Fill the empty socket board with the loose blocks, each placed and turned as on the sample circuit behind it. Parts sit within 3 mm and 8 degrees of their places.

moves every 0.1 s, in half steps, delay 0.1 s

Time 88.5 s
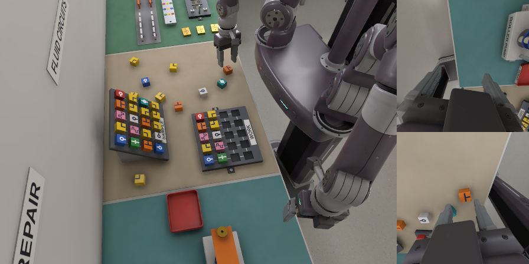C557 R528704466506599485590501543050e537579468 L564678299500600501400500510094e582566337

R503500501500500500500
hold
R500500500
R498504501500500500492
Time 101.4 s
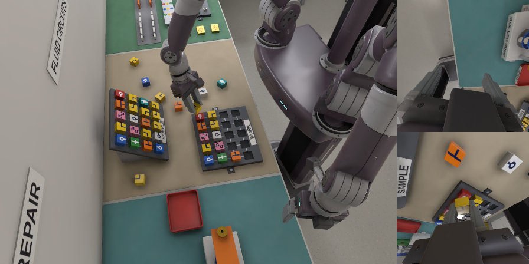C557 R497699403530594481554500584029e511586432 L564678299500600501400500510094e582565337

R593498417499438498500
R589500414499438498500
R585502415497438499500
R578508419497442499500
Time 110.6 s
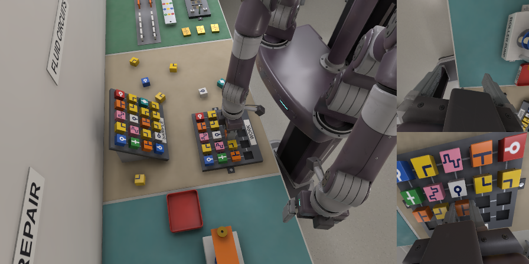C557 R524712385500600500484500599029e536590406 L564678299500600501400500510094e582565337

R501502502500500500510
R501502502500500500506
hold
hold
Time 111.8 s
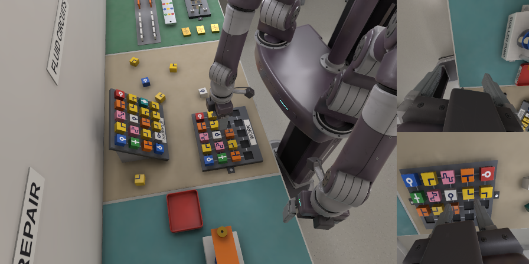C557 R513700393500600499472501596050e534581416 L564678299500600501400500510094e582565337

R405500568501470502500
R408500569501470502500
R406500570501468502500
R406500570502468503500
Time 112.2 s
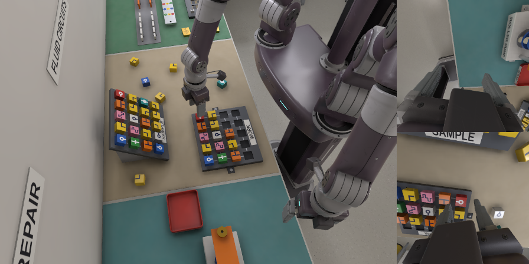C557 R493701407501600499452501588050e522582425 L564678299500600501400500510094e582565337

R406500570502470503500
R406500570501470502500
R408502569501470502500
R410504568501470502500
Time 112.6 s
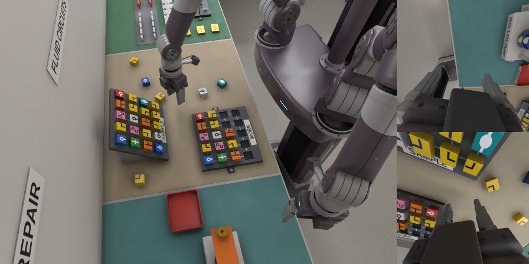C557 R474701421501600499434501575050e512586434 L564678299500600501400500510094e582565337

R423512555502476503500
R447524540502484503500
R473524522501490502500
R490512510
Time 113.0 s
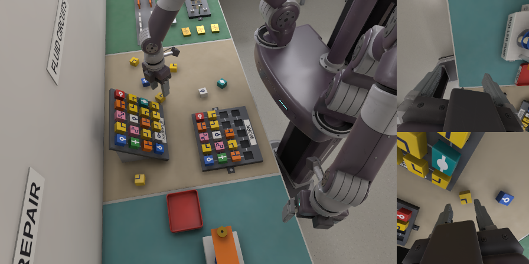C557 R460704431500600499423501564050e504592441 L564678299500600501400500510094e582565337

hold
hold
hold
R499522498500500500492
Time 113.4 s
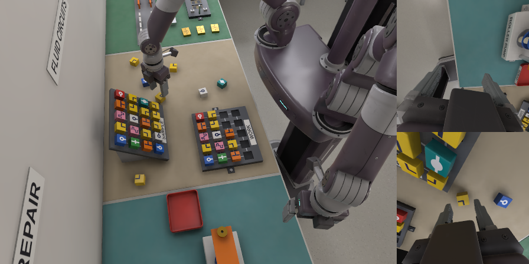C557 R459705431500600499422500563050e502594441 L564678299500600501400500510094e582565337

R499544498500498500500
R499548498
R500534500501500502500
R501516502
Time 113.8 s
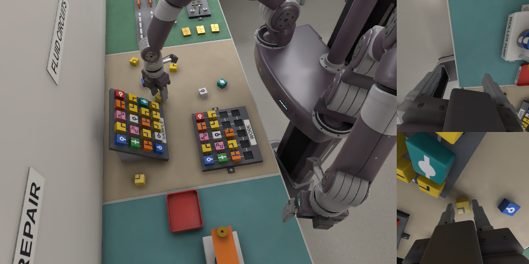C557 R459713431500600500422500562042e499599440 L564678299500600501400500510094e582565337

hold
hold
R501498502500500500460
R501500502500500500460
R501498502500500500460
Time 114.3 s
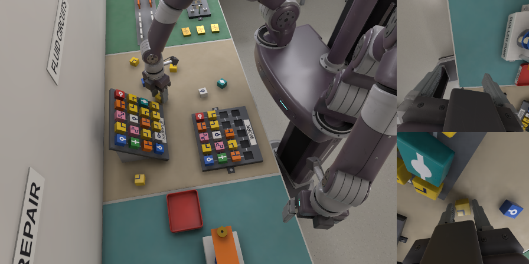C557 R459714431500600500422500562042e499601440 L564678299500600501400500510094e582565337

R503498501
hold
R503498501500500500469
R501494502
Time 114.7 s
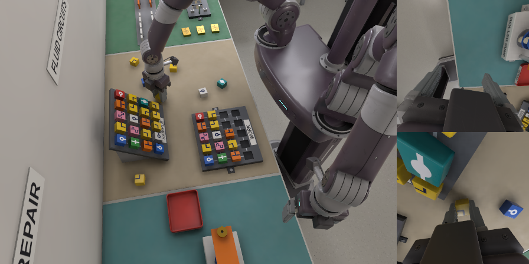C557 R459714431500600500422500562029e499601440 L564678299500600501400500510094e582565337

R500472500
R502448499
R517436493500504500500
R535440485500510500500
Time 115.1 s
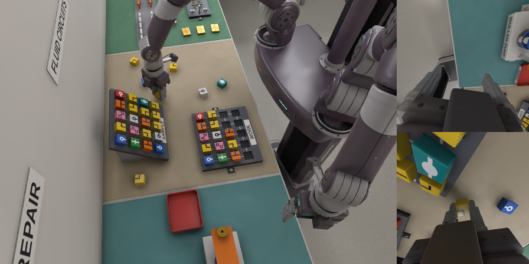C557 R459709431500600500422499563029e501597440 L564678299500600501400500510094e582565337

R559458471499520498500
R580476459499528498500
R591492453499530498500
R594498451499530498500
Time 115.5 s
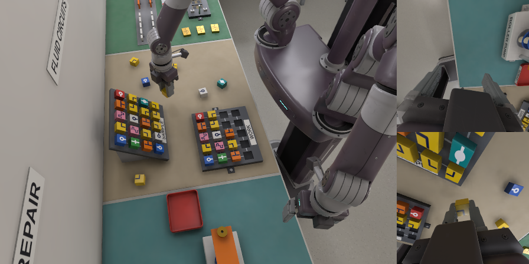C557 R470700425499600500431499572029e510587437 L564678299500600501400500510094e582565337

R595500453499530498500
R595500453499530498500
R595500453499530498500e542482465
R594498451499532498500e540482461 Le501500502
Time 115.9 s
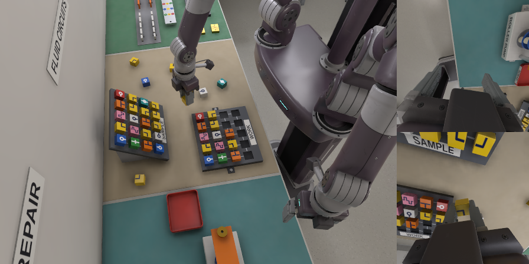C557 R489700414499600500448499585029e519582431 L564678299500600501400500510094e582565337

R594500451499532498500e543484462
R593502454499530498500e548490463
R592504455499530498500e548494463
R586510458499528498500e542502465
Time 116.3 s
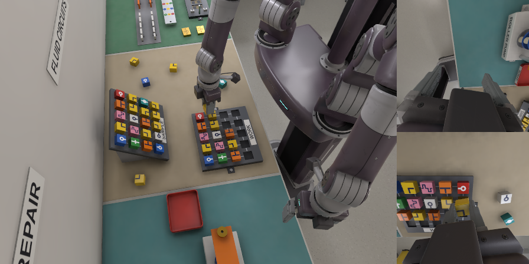C557 R508700404499600501468499595029e529579423 L564678299500600501400500510094e582565337

R566520467497520499500e530510467
R541526479497512499500e513518474 Le500500500
R519520494
R506508499499502498500
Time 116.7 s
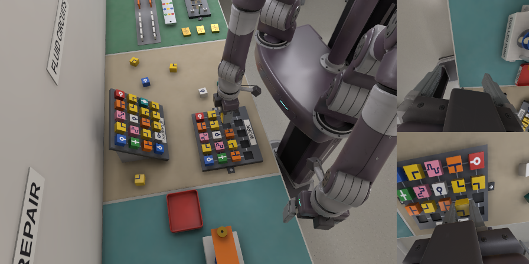C557 R521703397499600501483499599029e536581416 L564678299500600501400500510094e582566337

hold
hold
R502516503
R500534504
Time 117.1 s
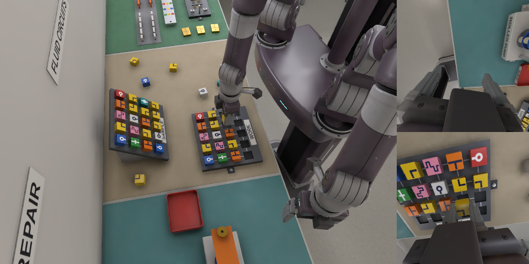C557 R522705396500600500484500599029e536582415 L564678299500600501400500510094e582566337

R500532504
R499520503
R501514502
R502514503
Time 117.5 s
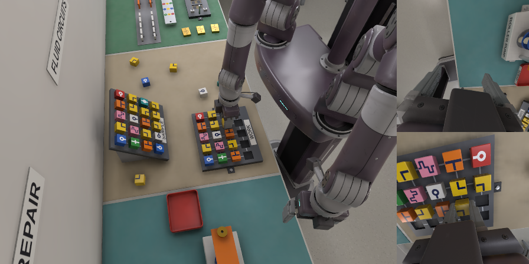C557 R522711396500600500484500599029e533586412 L564678299500600501400500510094e582566337

R501508502
hold
hold
R501502502500502500510
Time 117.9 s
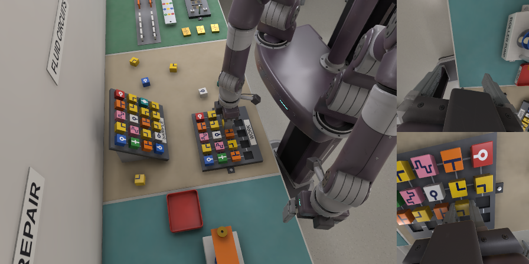C557 R522712396500600500484500599029e532588411 L564678299500600501400500510094e582566337

R501502502500502500506
hold
hold
R499484503
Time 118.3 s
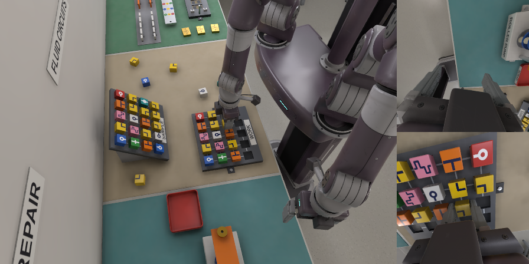C557 R522713396500600501485499599035e532588410 L564678299500600501400500510094e582566337

R499460503
R501444511499496498500
R502444529500490496500
R501458555500482493515
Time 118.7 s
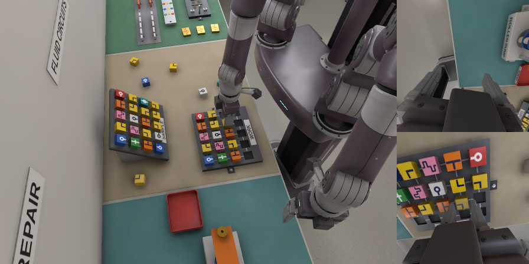C557 R522705398501600500482500598035e535582415 L564678299500600501400500510094e582566337

R499480583503472489500
R500494601506466487500
R500500608508462486500
R500500608508462486500
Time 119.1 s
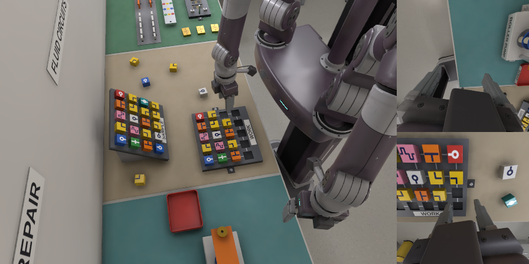C557 R522700414508600503463500593050e533577425 L564678299500600501400500510094e582566337

R501500610508462486500
R501500610511464487500
R500502608512464489500
R500510590511468491500
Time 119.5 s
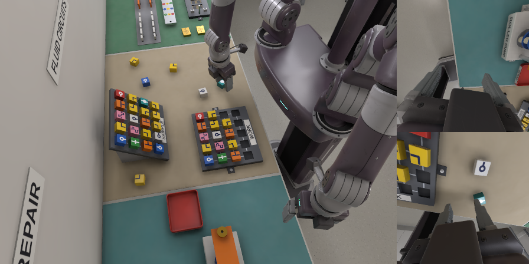C557 R522700437516598511440501580050e527576436 L564678299500600501400500510094e582566337

R502522564510478494500
R499522535507488496500
R500512516
hold
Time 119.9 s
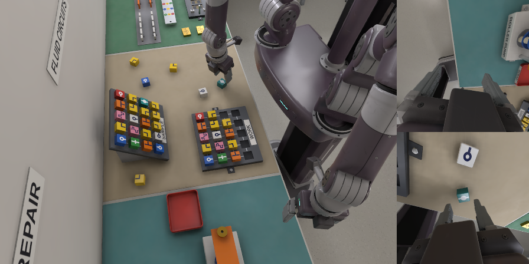C557 R522704448519597518429501571050e522580441 L564678299500600501400500510094e582566337

R501500502501500502500
hold
hold
R498520501500500500492
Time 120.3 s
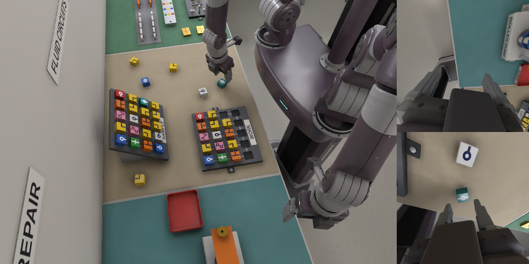C557 R522704448518597518429500570050e522580441 L564678299500600501400500510094e582566337

R497540502
R498544501
R500534500
R501518502
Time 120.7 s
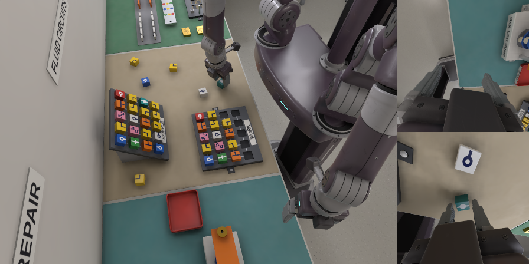C557 R521712448519596518429500570042e518586440 L564678299500600501400500510094e582566337

hold
R501498502
R501498502501500502460
R501498502500500500460
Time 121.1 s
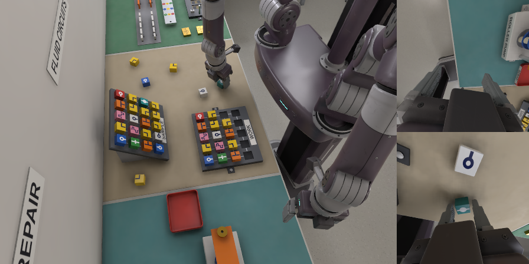C557 R521713448518597518429500570040e517589439 L564678299500600501400500510094e582566337

R501498502500500500471
hold
hold
hold
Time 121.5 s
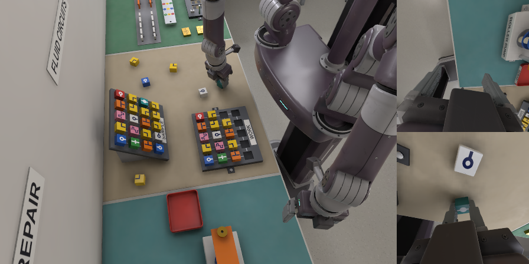C557 R521713448518597519429500571029e517589439 L564678299500600501400500510094e582566337

R503472501
R501446497498498501500
R502436483500488500500
R502440464500476500500
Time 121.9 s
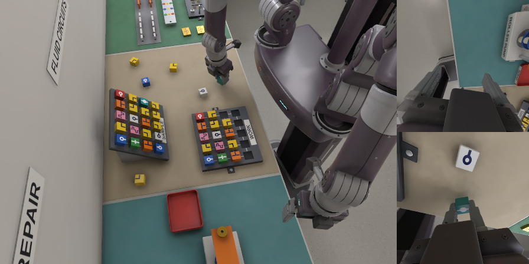C557 R521706448517597518428500569029e520583440 L564678299500600501400500510094e582566337

R502458435499456498500
R500478410499438498500
R499492397499430498500
R500498396499430498500
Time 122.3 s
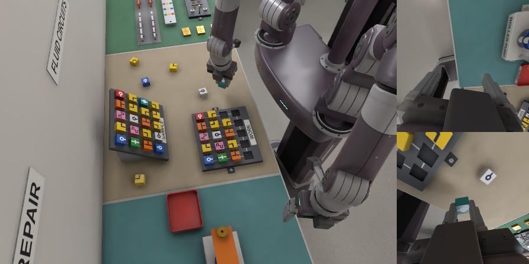C557 R521699433510596524408499540029e529576432 L564678299500600501400500510094e582566337

R500506399499432498500
R499514406497436499500
R500522427497450499500
R501526453497468499500
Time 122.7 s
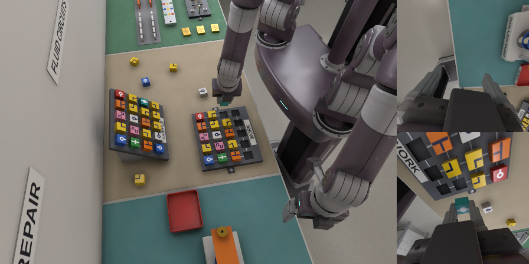C557 R520701412498596527400500494029e535579418 L564678299500600501400500510094e582566337

R500518479497484499500
R500508496
hold
hold
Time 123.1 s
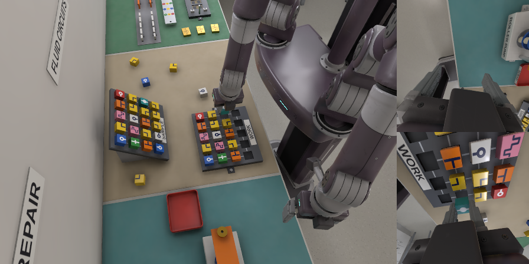C557 R520704408496597525401500484029e536583413 L564678299500600501400500510094e582566337

R501516502
R501532502
R501532502
R501520502
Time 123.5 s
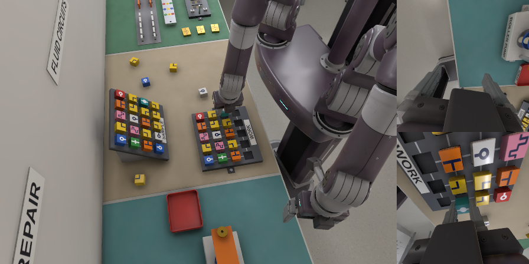C557 R520708408496597526401500484029e534586411 L564678299500600501400500510094e582566337

R502514503
R502512503
R501508502
hold
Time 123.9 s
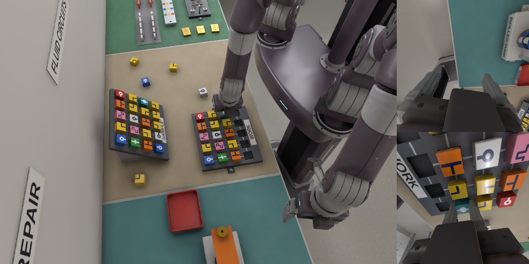C557 R520711408496597526401500484029e533589409 L564678299500600501400500510094e582566337

hold
R501502502500500500510
R501502502500500500506
hold
hold
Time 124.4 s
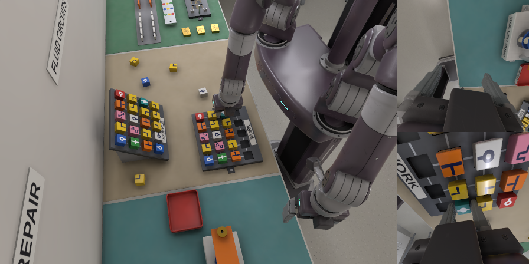C557 R520712408496597526401500484035e533589408 L564678299500600501400500510094e582566337

R499484503
R499460503
R492446507
R479446516498500501500
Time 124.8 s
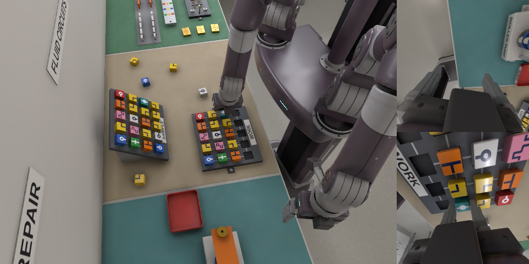C557 R520708408496597525401500484035e534586410 L564678299500600501400500510094e582566337

R453462531496498500515
R425482545493496500500
R408496553492494498500
R401500557492494498500
